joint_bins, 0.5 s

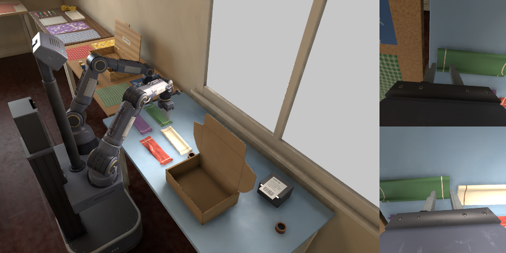R joints -31 50 -7 65 -13 74 30, 542 6 56, 0 0 -100, 2 -100 0, 34. L joints -23 37 -27 78 -4 68 3, 539 211 56, 0 0 -100, 1 -100 0, 34. Torso joints 344. Base. Camera -148 -1155 1070, 47 62 -63, 81 -58 3

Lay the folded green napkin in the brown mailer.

129 131 127 133 128 120 130 78 130 132 129 132 129 120 128 78 128 128 128 128
